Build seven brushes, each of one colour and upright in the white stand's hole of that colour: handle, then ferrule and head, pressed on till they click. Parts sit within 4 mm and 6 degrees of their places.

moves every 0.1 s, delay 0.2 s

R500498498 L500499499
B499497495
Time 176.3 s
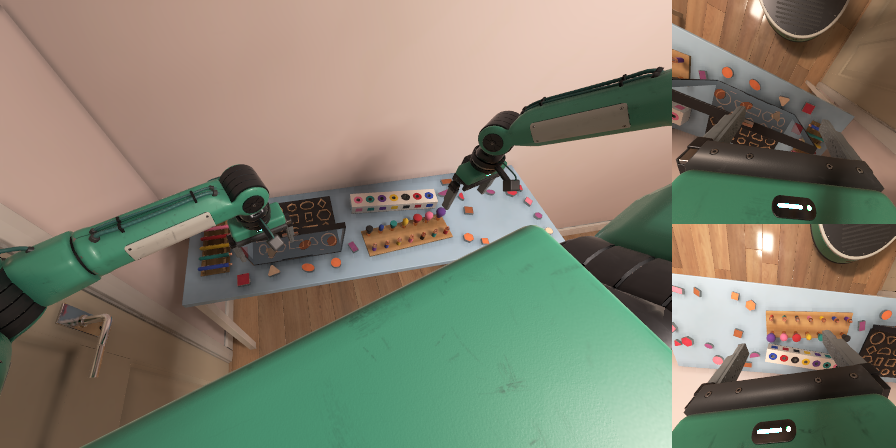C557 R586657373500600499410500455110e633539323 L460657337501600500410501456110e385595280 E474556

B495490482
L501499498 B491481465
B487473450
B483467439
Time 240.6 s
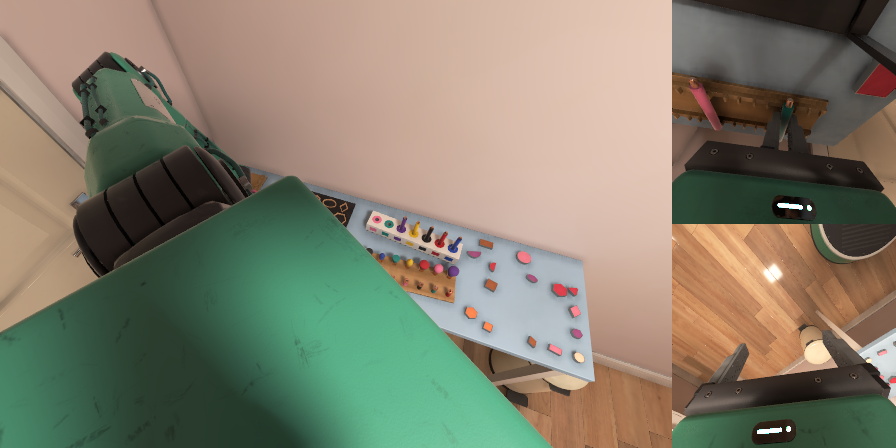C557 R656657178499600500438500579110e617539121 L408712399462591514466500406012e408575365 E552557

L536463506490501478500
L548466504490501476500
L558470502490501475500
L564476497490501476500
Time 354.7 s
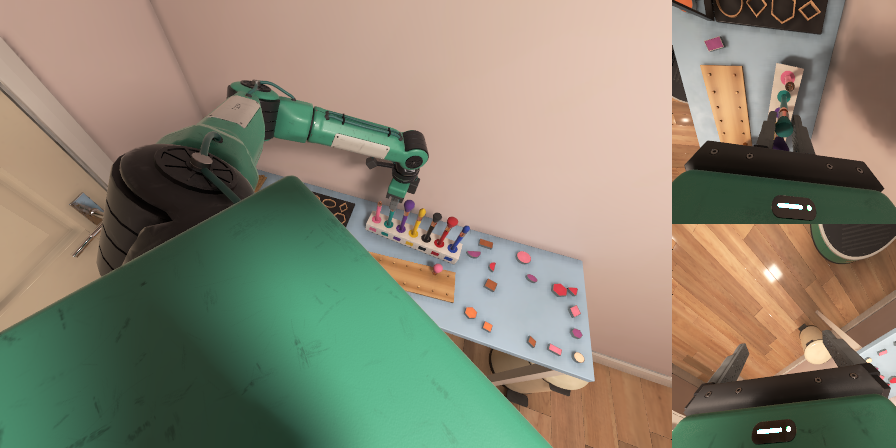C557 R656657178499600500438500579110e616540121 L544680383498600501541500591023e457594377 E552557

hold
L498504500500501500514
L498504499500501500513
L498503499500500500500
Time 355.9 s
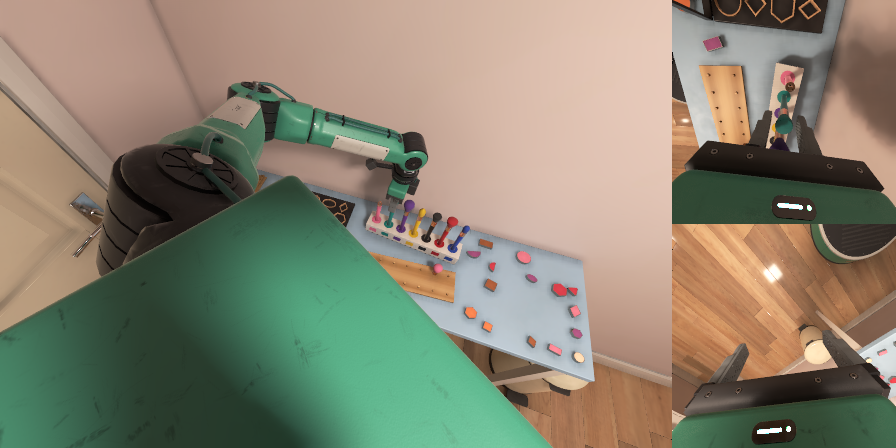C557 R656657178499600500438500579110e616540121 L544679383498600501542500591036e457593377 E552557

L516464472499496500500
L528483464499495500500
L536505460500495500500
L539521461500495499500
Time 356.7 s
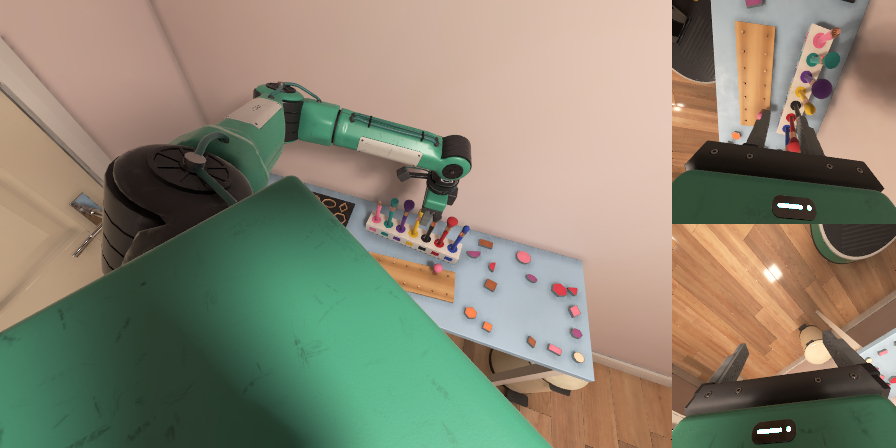C557 R656657178499600500438500579110e615540121 L562668360499600500532500595040e472596377 E552557

L522549473500497499500e531527478
L517548477500497499500e525526477
L510537484
L504524491
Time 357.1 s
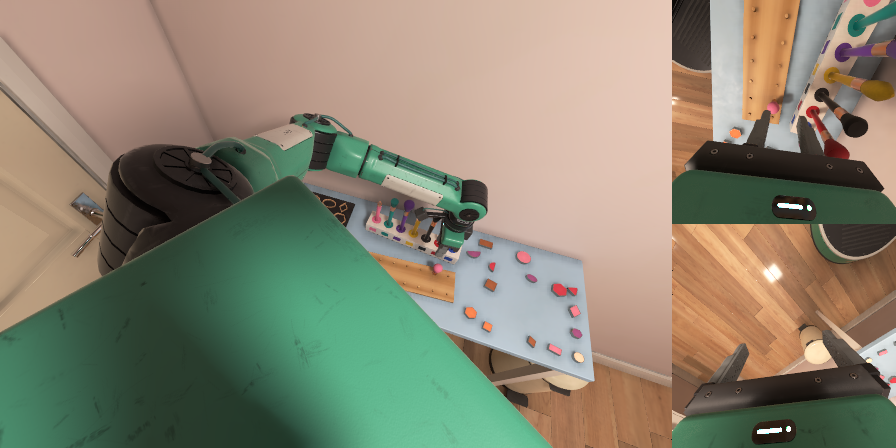C557 R655657178499600500438500579110e615540121 L573685349499600500528500596040e487607368 E552557

L500511497
L499503499
hold
hold
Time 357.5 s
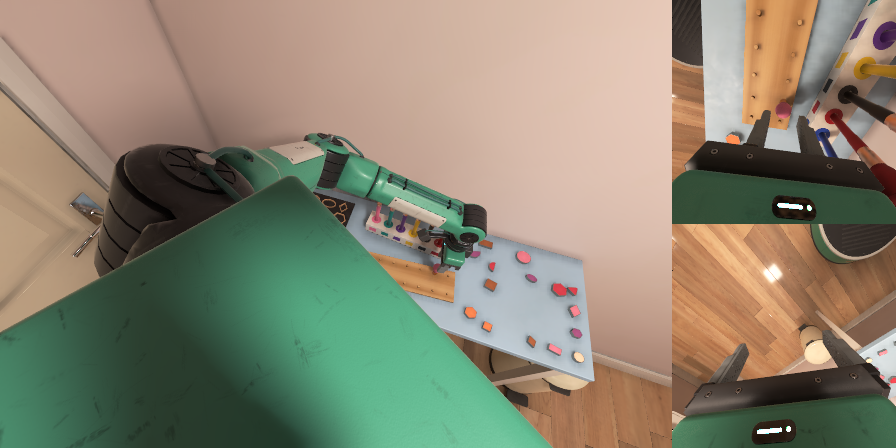C557 R655657178499600500438500579110e615539121 L577699343500600500526500597040e491613363 E552557

hold
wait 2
L498504500
L498511500
L498520500
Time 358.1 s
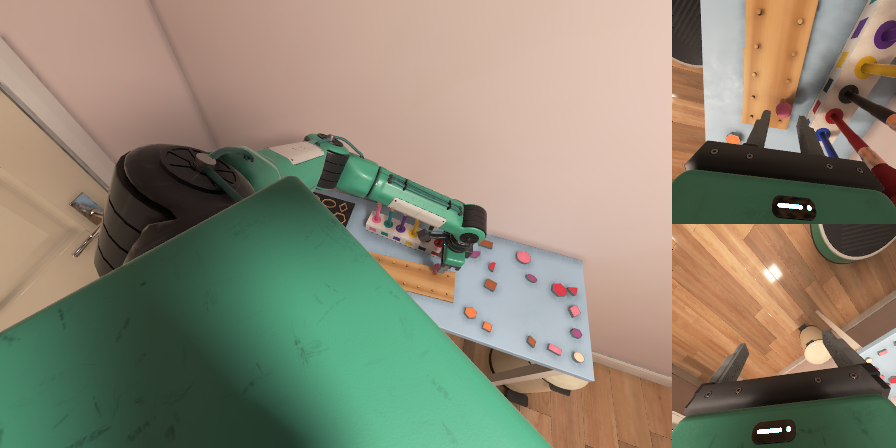C557 R655657178499600500438500579110e615539121 L578699343500600500526500597040e491613363 E552557

L498526500
L498525500
L499519500
L499510500
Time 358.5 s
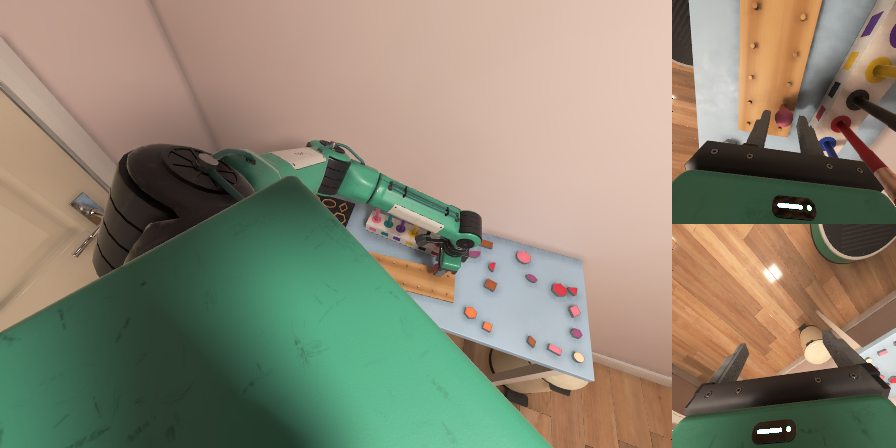C557 R655657178499600500438500579110e615539121 L577707342500600500526500597040e492616360 E552557

L499504501500500500460
L499500500
hold
hold
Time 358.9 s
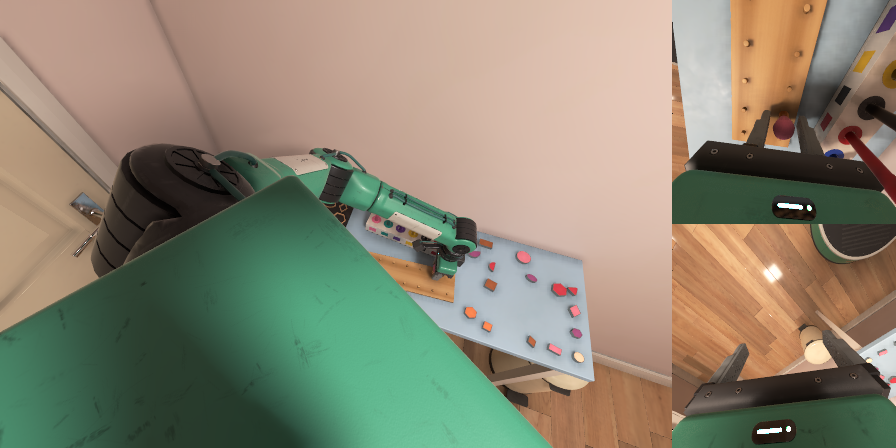C557 R655657178499600500438500579110e615539121 L577712343500600500526500597039e493619358 E552557

hold
L498495500
L497489501
L490478506
L481467511e480483521
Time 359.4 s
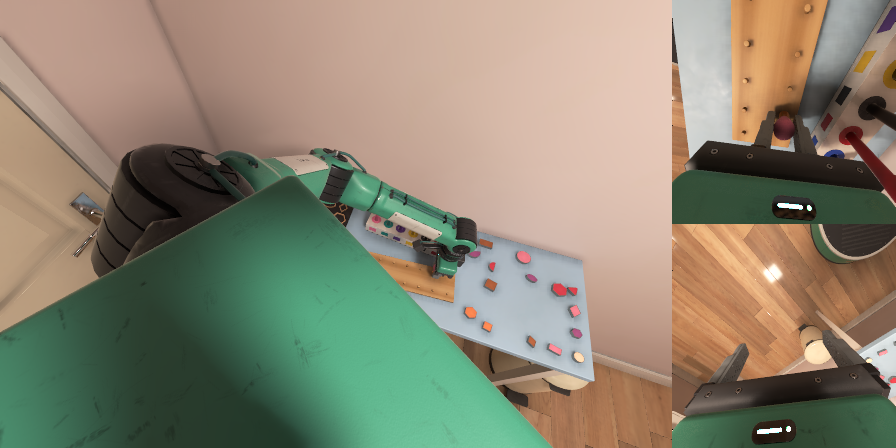C557 R655657178499600500438500579110e615539121 L577712342500600500526500597026e493619358 E552557

L471458518500501500500e470476527
L463455523500502500500e462473528
L459454528499503501500
L458455531499503501500
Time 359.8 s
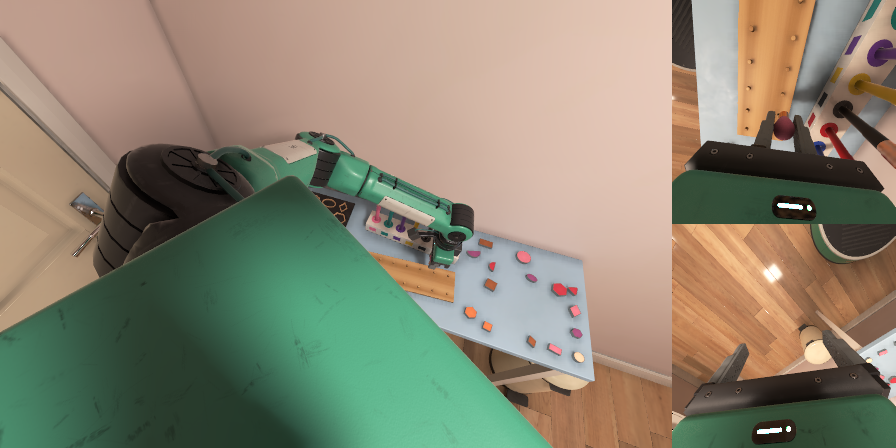C557 R655657178499600500438500579110e615539121 L571699347500600501526499597026e484612366 E552557

L458456534499504501500
L458459537500504501500
L459465541500505501500
L461472545500506501500
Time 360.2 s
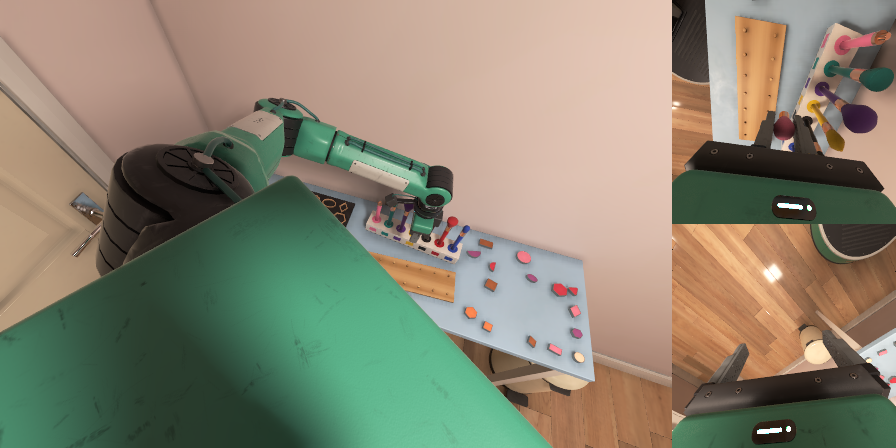C557 R656656178499600500438500579110e616539121 L554680359500600500531500595026e466599375 E552557

L466487547500506501500e472477505
L474502545500505501500
L485511535500504500500
L493513521
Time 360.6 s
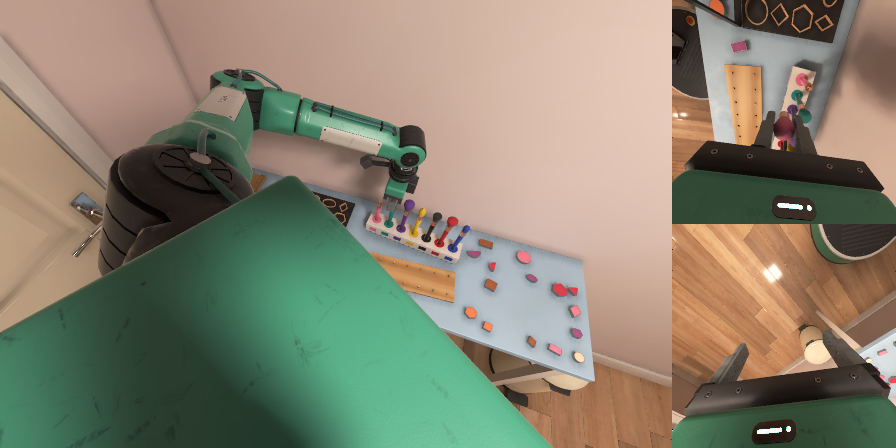C557 R656656178499600500438500579110e616539121 L540669375499600500537500593026e450588379 E552557

L498508509501501500500
hold
L499500499
hold
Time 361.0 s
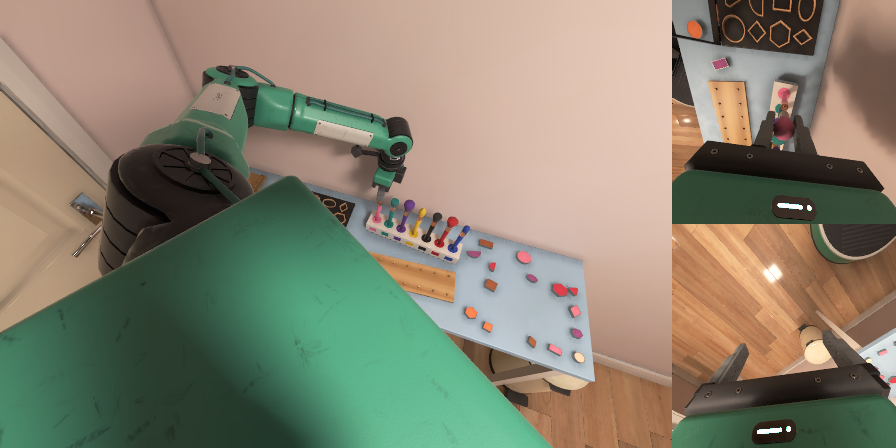C557 R656656178499600500438500579110e616539121 L535674388498600500542500591026e448587378 E552557

hold
L499499500
hold
hold
hold
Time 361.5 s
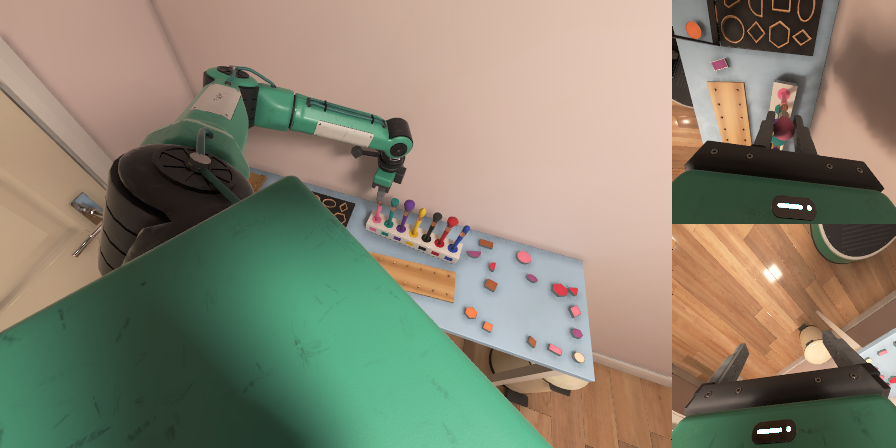C557 R656657178499600500438500579110e616539121 L535674388498600501542500591026e448587379 E552557

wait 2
L499502500
L499506500
L499511500
L498515500
L498515500
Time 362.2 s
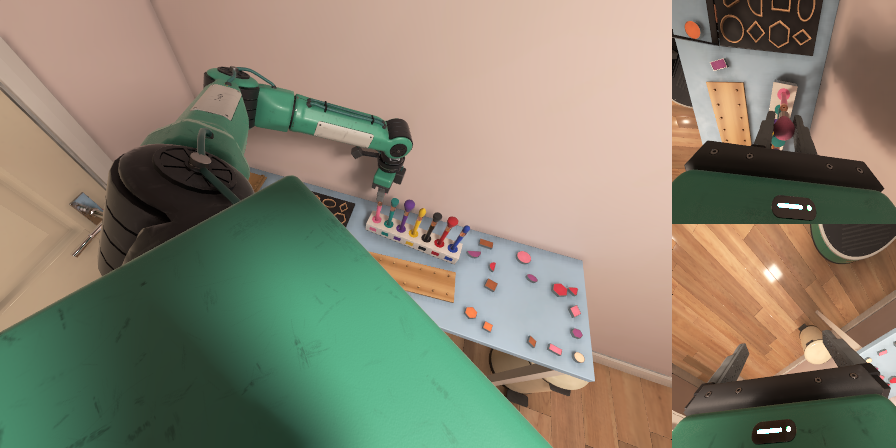C557 R656656178499600500438500579110e616539121 L535675388498600501542500591026e448588379 E552557

L499513500
L499509500
L498508499
hold
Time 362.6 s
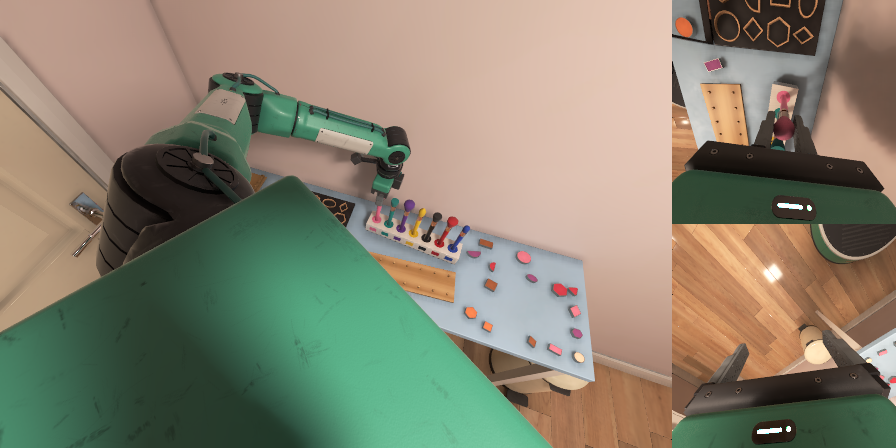C557 R656657178499600500438500579110e616539121 L535681388498600501542500591026e450590378 E552557

L499504500500500500514
hold
hold
hold
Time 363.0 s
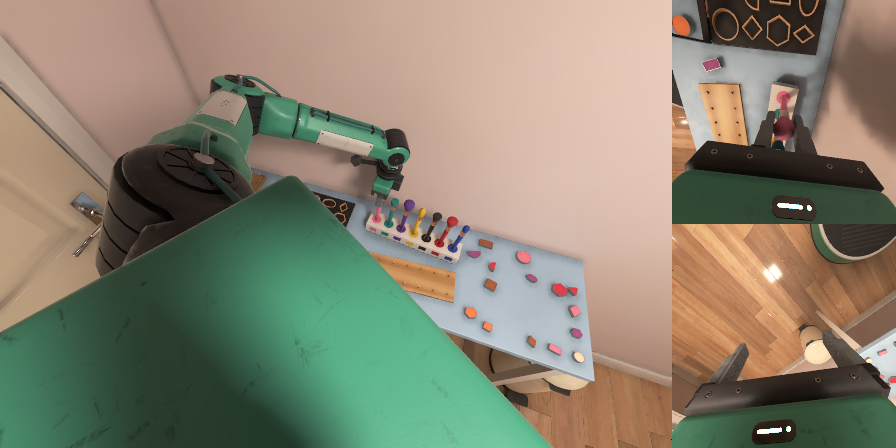C557 R656657178499600500438500579110e616540121 L535682388499600501542500591027e450591378 E552557

L498497499
L497493499
L496486501
L489471505
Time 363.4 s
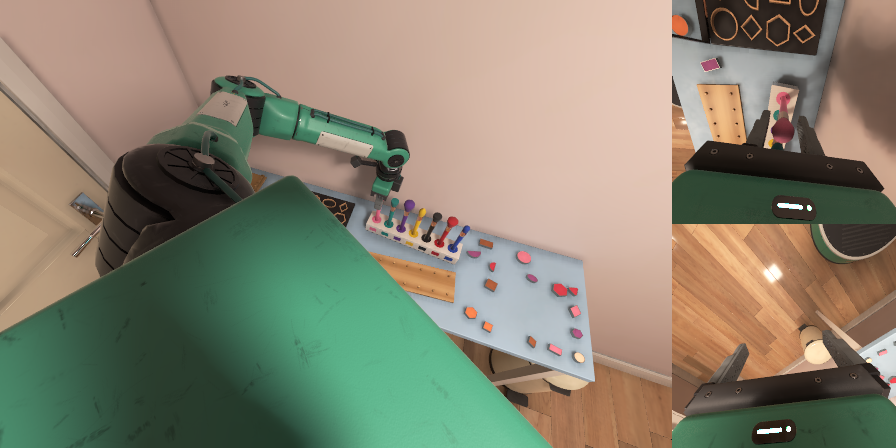C557 R656656178499600500438500579110e616539121 L535683388498600501542500591040e450591377 E552557

L480457508500500500520
L473447510
L471446510
L475456507
